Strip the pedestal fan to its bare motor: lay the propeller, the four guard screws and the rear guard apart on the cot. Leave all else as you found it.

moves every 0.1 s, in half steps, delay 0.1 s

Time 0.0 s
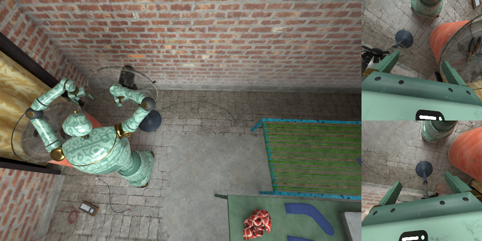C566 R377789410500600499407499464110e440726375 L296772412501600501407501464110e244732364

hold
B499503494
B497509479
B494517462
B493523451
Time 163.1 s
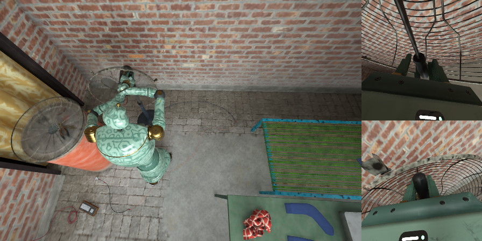C566 R382772481510520597587545482026e448773422 L376780479540465585432426502050e291815402

L505496506
hold
hold
hold
L500500500500500500497
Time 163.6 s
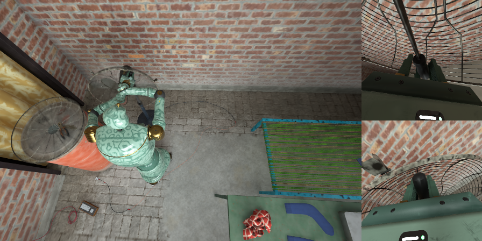C566 R382772481510520597587545482026e448773422 L376779480540465585432427502044e291814402

hold
L500498500500500500497
L498498499
L498498499500500500497
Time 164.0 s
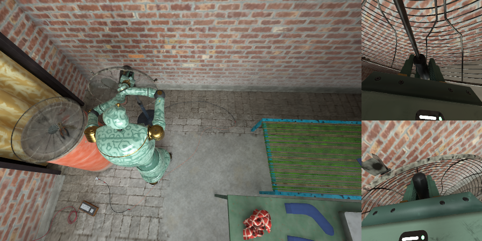C566 R382772481510520597587545482026e448773422 L377780480540465585432426502038e291814402

hold
L501500498500500500497
hold
R497500498 L500500497502502501497
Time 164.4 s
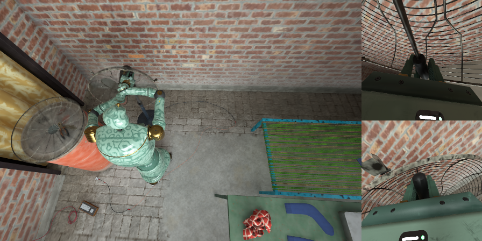C566 R382772481510520597587546482026e448773422 L376779480540465585432427502035e292815402

L498500499500502503497
L498500499500500503497
hold
L500500500499500502497
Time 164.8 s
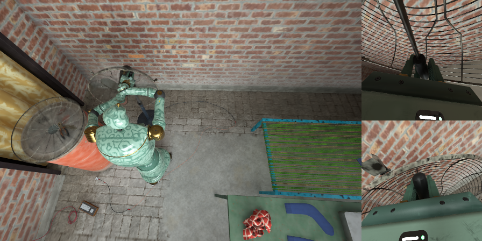C566 R382772481510520597587546482026e448773422 L376779480540464585432427501035e292815402

L500500500499502502497
L501500498500502503497
L500500497500500503497
hold
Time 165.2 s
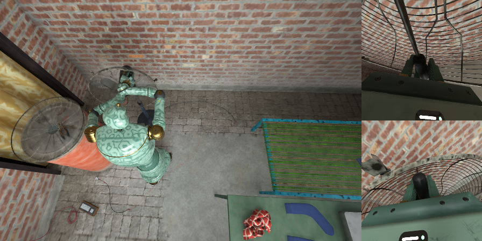C566 R382772481510520597587546481026e448774422 L376779480540465585432427502035e292815402

L500500500500502503497
hold
hold
R497500498500498497500 L498500499500498503490
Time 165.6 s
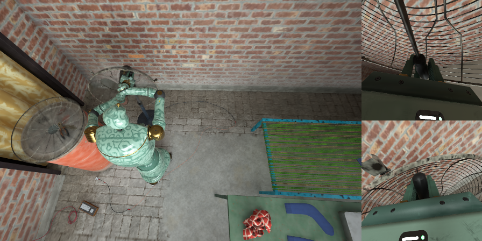C566 R382772481510520597587546482026e448774422 L376779480540465584432427502035e292815402

L498500499503496502490
R498500499501496496500 L498502499505494504490
L500502500504494505500
hold
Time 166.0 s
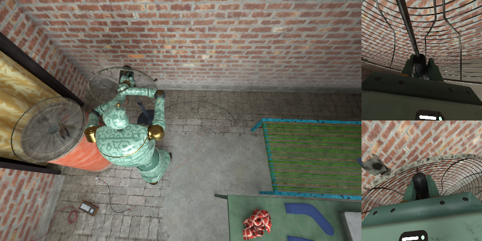C566 R382772481509520598587546483026e448774422 L376779480537463585431428499034e293816402

R497500500499500494500
hold
hold
R497500500498498486505
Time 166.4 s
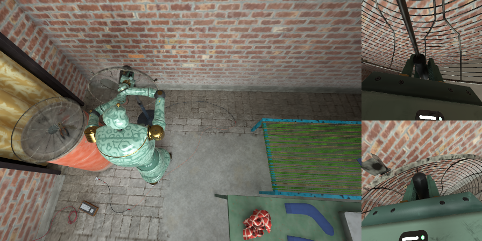C566 R382772481509520597587546482026e448773422 L376779480537464586431428499034e293816402

R498498499498496476500
R498498499498494472500
R498496499500494473505
L500502500502500507500
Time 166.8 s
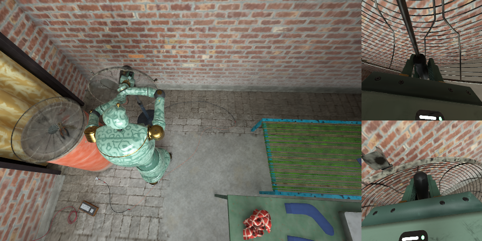C566 R382773481509521597593532484030e448771422 L376779480536463586431428498034e293816402

R501496498500498490505
hold
hold
R500496497501496486500
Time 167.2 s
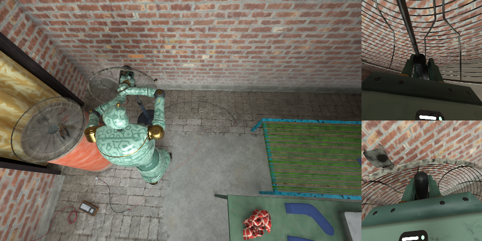C566 R382773481510521597594530484030e448771422 L376779480537463586431428499034e293816402

R500496497498494476500e504480498 L498504499
R500496497497494473500
R500498497497494473505
R498500499498494479500
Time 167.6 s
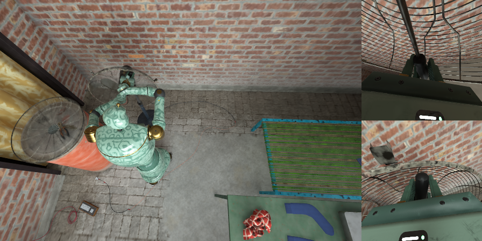C566 R382772481510521597598517487034e448768422 L376779480536462585430428498034e293817402

R498500499501496486505
hold
hold
hold
hold
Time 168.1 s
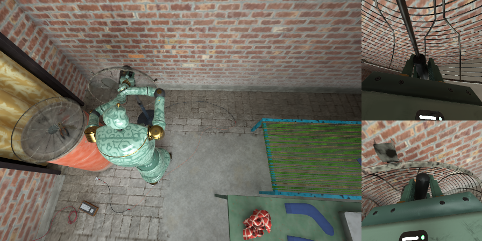C566 R382772481509520598598514488035e449768421 L376779480536463585430428498034e293817402

R498500499499496484500 L499506502503498510500
R498500499498494476500
R500500497497494470505 L499506502503498512500
R500498497497494470500
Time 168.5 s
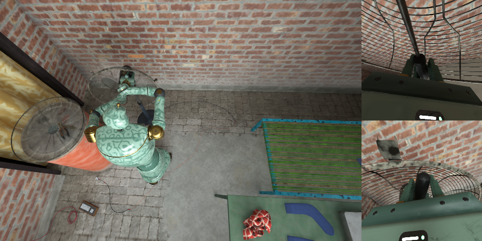C566 R382773481509520597599506490038e449767421 L376779480536462585430428497034e294817402

R500496497498496476505
hold
R498498499499498487505
hold
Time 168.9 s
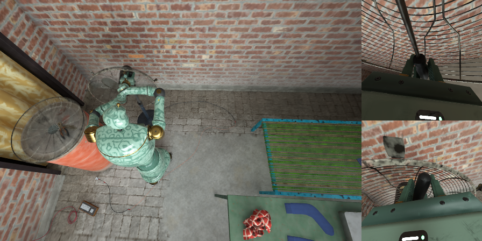C566 R382772481509521597600499491040e449766421 L376779480536462585430428497034e294817402

hold
hold
R497500498504490491490 L497504500506492512500
R494500498507482490500 L496504499511484513500
R494500498510478490500 L497504500512480514500
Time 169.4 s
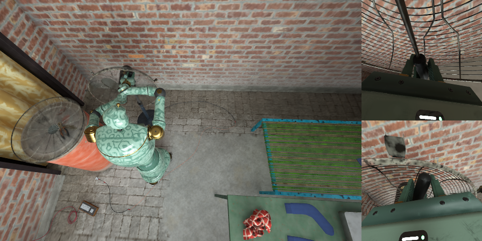C566 R382772481506518598600499494041e450766421 L376779480534461586431428494034e294817402

R492502497508480489500 L496504499511482513500
R492502497505486489500 L496504499509488511500
hold
hold
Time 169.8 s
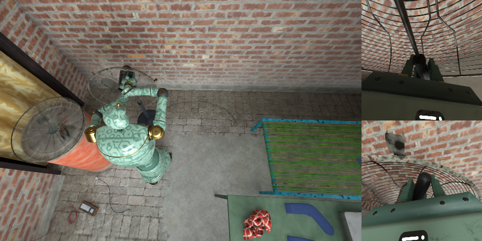C566 R381772480497512599600498503041e455766421 L376779480527458587433428486034e298820402

hold
hold
R493504500503488490500 L494506501508488513500
R490502500505480489500 L494504501511482513500e510500503
R490504500508476489500 L494504501512478514500
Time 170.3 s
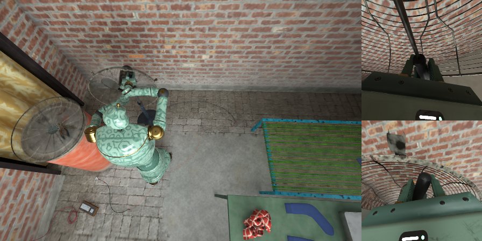C566 R381772481493509599600498507041e457766421 L375779480523456587434427481035e300821402

R490504497509476487500 L493506500512480514500
R490508497505482486500 L494506498509484514500
R488510499499488487500 L493508500
hold
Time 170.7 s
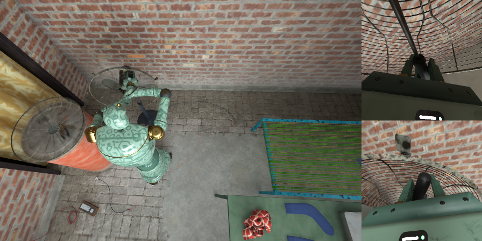C566 R381771480486504599599496514041e461766420 L376779480516453587436428473036e303822403

R490510500
hold
hold
R488510499499488487500 L492508501506492512500
R488510499502484487500 L490508500508488513500
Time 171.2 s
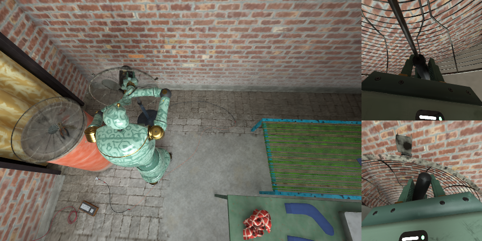C566 R381771480485504599599496515041e462766420 L375779480516453587436428473036e303822402

R490512500505486486500 L493510502503490512500
R493510502506490485500 L498510503500492510500
R496508499506494485500
hold
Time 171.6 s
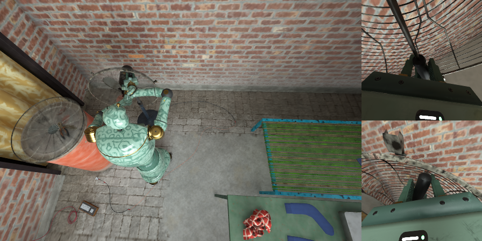C566 R379772480476503597597495524041e464766419 L374780480510448585440429464036e305824402

hold
L499500502496500512500
hold
hold
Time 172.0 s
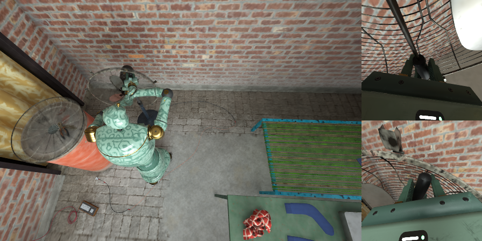C566 R379772480476503597597494525041e464766419 L374780480510448585439430464036e306824402

hold
hold
R503496490508502489500 L505494494501502513500
R506490478513504489500 L507488483505504514500
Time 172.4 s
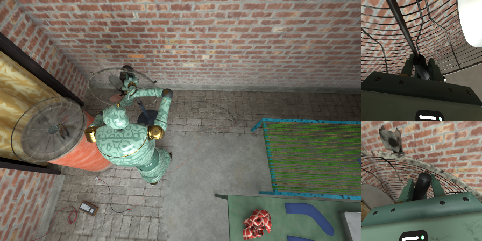C566 R379772480476503597597494525041e464766419 L374780480510448585439430464036e306824402

R511486468515506489500 L512484474508506513500
R513484465516508492500 L516482472509508511500
R509490477510506503500 L510488483504508508500
R503496492502502514500 L505496496499506504500
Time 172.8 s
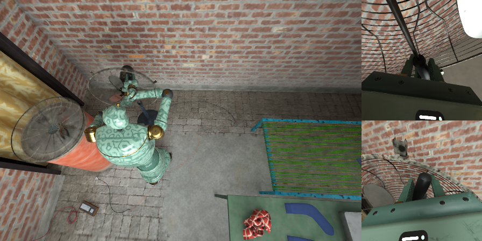C566 R381769474480495598598494519041e465769420 L376777474514441579438432460036e304824401

R498500499496498522500e502510501
R498498499497498525500 L502500501
R500498497496498526490 L503500500496500505500
R498498496494498528490
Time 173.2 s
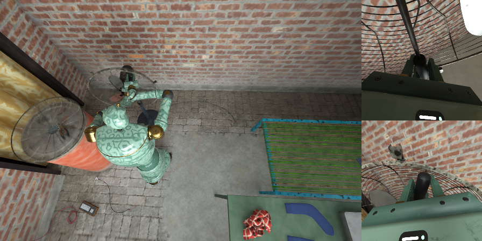C566 R382769474481493598598510520038e465771420 L376776474516441579437432462034e303824401

R495498496494496528490
R495500496494496528490
R496500495494498528490
R496500495494498528490
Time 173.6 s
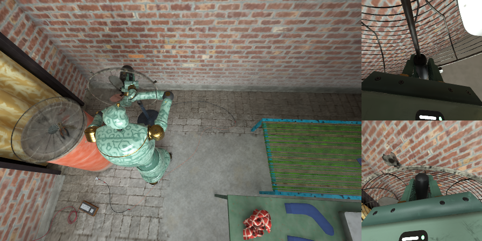C566 R382769474481493598593532520032e465776420 L376776474516441579437432462032e303824401

R495500496497498518490
R495498496500498507490 L506500502498500503490
R495498496500498500490
R495498496500500500490
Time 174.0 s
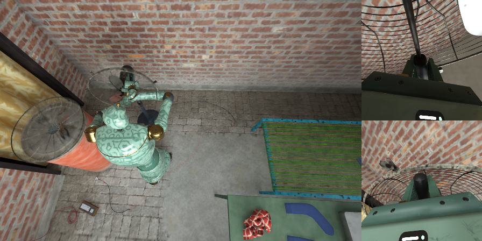C566 R382769474481493598587545520028e465780420 L376776474516441580437432462032e303824401

hold
R494500495
hold
hold
